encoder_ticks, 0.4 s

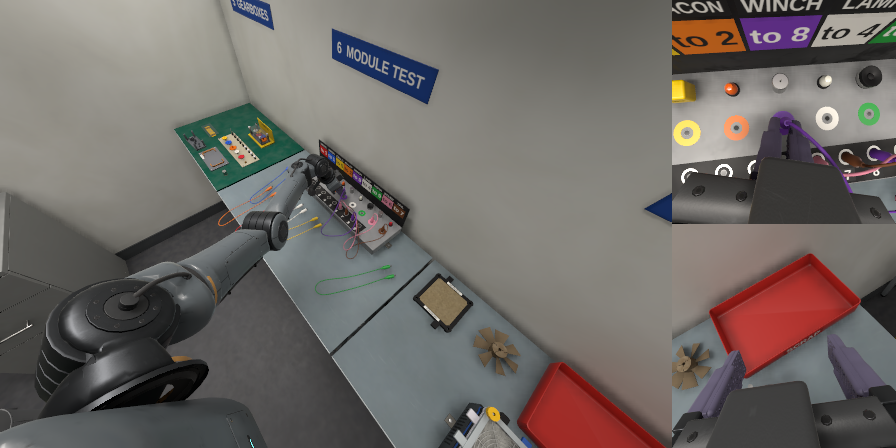R joints -6 -3 20 133 16 -78 -13, 454 -431 225, 68 -30 -67, -41 -91 0, 94. L joints 45 26 35 33 -36 -62 -24, 658 566 79, 47 -13 -87, -27 -96 0, 11. Torso joints 476. Base. Head 50 55. Camera 206 56 799, 37 45 -82, 77 -64 0
1976,2017,2275,3562,2228,1161,1896,94,2561,2342,2443,2421,1641,1342,1780,11,476,0,0,2048,2622,2671

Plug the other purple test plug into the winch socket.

1976,2018,2274,3562,2228,1161,1897,94,2561,2346,2438,2399,1653,1361,1766,0,476,0,0,2048,2622,2671
